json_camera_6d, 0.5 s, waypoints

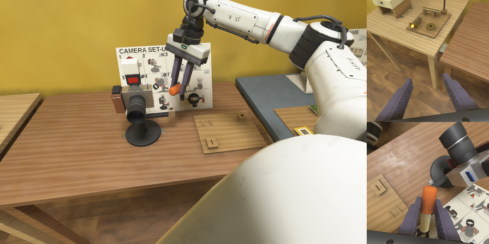R -19 -120 625, -22 72 66, -81 -51 29, 29. L -572 239 276, -47 21 86, 72 -48 51, 69. Base. Head -44 44. Camera 556, 0 -72 -69
{"right": {"position": [-0.019, -0.120, 0.625], "rotation": [-0.550, 0.462, -0.696, -0.805, -0.514, 0.294], "gripper": 0.029}, "left": {"position": [-0.572, 0.239, 0.276], "rotation": [-0.518, -0.852, -0.076, 0.716, -0.481, 0.507], "gripper": 0.069}, "base": [0.000, 0.000, 0.000], "head": [-0.769, 0.763]}

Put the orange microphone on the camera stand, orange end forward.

{"right": {"position": [-0.037, -0.111, 0.614], "rotation": [-0.225, 0.585, -0.779, -0.924, -0.381, -0.019], "gripper": 0.023}, "left": {"position": [-0.572, 0.239, 0.276], "rotation": [-0.518, -0.852, -0.076, 0.716, -0.481, 0.507], "gripper": 0.069}, "base": [0.000, 0.000, 0.000], "head": [-0.769, 0.763]}
